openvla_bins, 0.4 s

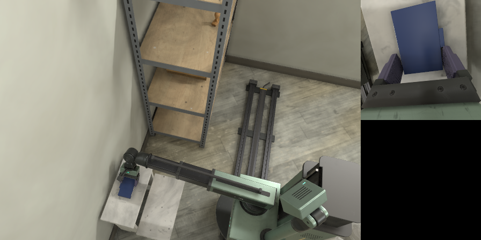R -291 348 1640, -14 86 49, -97 -23 12, 77. Base. Camera 2129, 0 -48 -88

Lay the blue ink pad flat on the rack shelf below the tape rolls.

128 125 123 128 128 128 175 128 128 128
